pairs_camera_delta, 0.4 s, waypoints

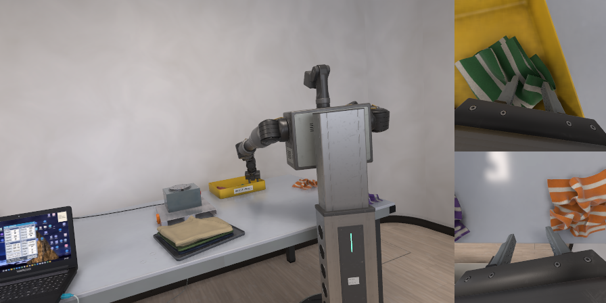R 661 145 1824, 11 99 12, -56 -4 83, 62. L 206 254 2031, 17 82 54, 98 -9 -17, 47. Base. Camera 545, -11 -99 -12

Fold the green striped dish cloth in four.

R: position x=+0 y=+0 z=+0 | L: position x=+1 y=+5 z=+4 rotation rx=+0.2 ry=-0.1 rz=+0.1 | base forward=+0 left=+0 turn_left=+0.0
